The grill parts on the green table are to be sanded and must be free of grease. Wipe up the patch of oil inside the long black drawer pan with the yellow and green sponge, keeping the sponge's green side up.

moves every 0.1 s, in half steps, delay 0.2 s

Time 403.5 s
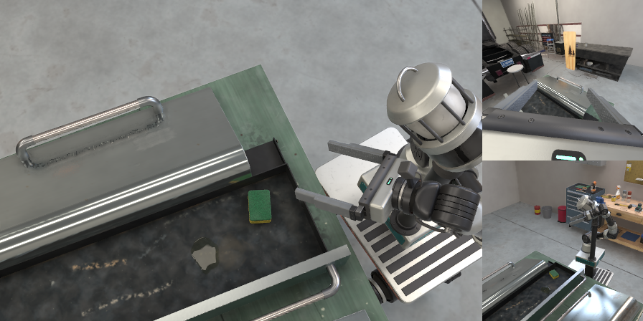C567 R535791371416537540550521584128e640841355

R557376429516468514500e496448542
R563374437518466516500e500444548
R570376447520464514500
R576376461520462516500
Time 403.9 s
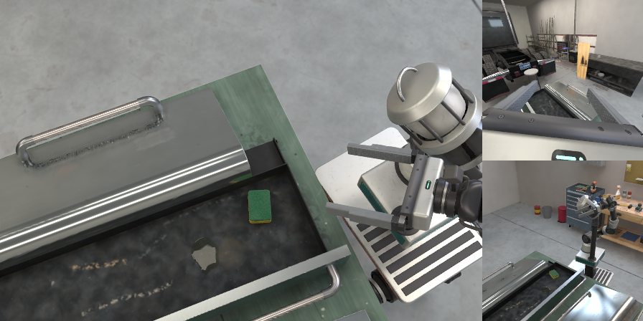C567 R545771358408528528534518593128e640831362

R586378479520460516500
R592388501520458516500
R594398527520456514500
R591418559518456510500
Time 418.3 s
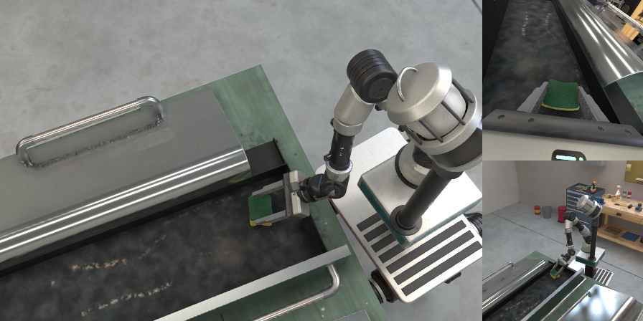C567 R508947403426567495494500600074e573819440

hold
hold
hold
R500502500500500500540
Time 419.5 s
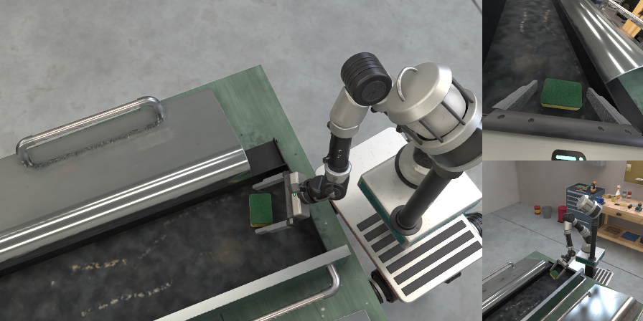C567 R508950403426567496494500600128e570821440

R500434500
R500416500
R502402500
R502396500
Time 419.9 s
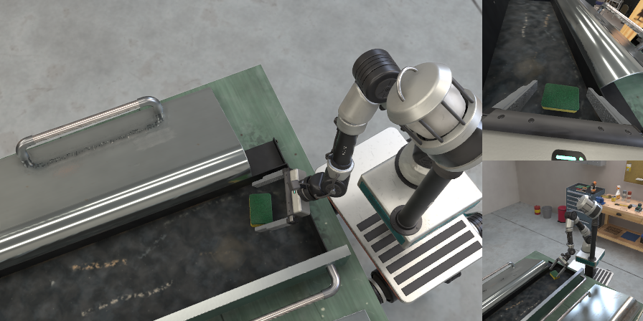C567 R508943403426567496494500600128e576816439

R502394500
R500406500
R500424500
R498450500
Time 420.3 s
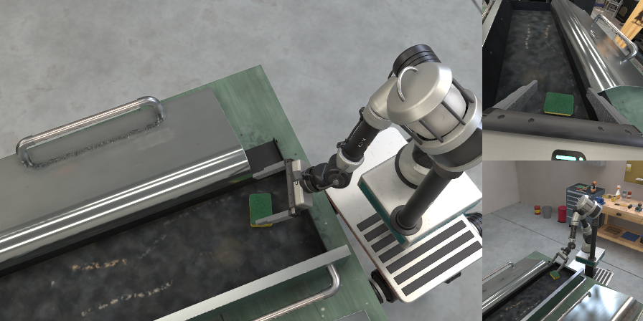C567 R508926403426567496494500600128e597805434

R498472500
hold
hold
R500500500
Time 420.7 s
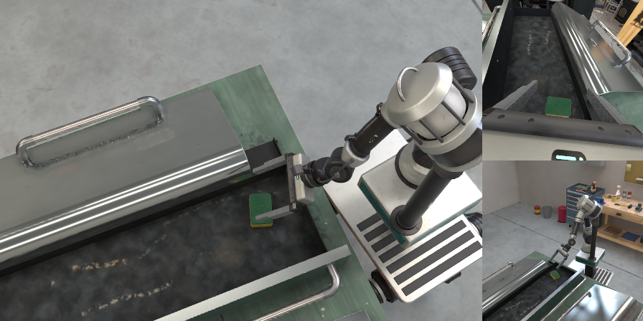C567 R508918403426567496494500600128e610801430

hold
hold
hold
hold
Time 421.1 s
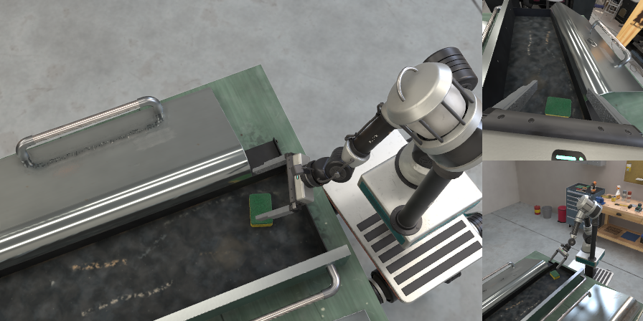C567 R508917403426567496494500600128e611801430

hold
hold
hold
hold
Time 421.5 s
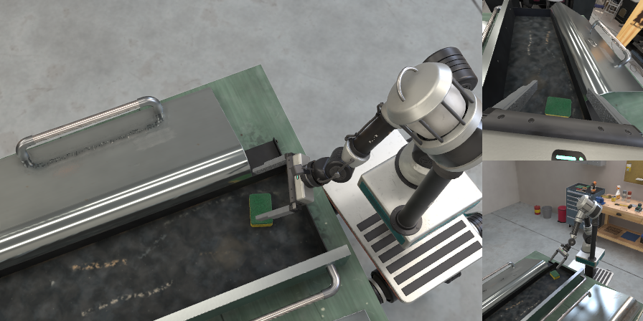C567 R508917403426567496494500600128e610801430

hold
hold
hold
hold
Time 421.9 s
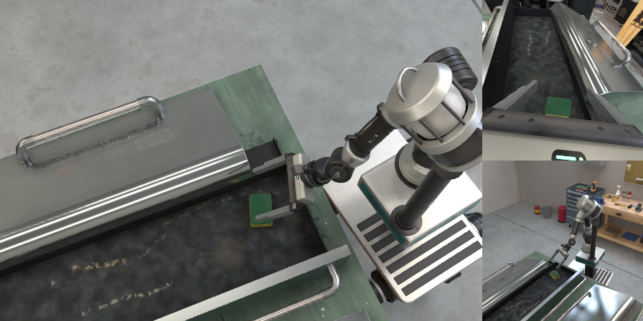C567 R508917403426567496494500600128e610801430

hold
hold
hold
hold
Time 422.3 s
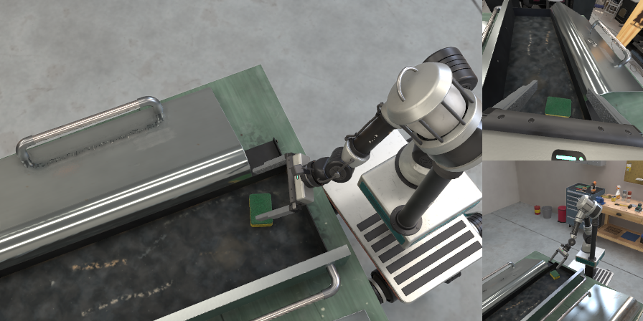C567 R508917403426567496494500600128e610801430

done
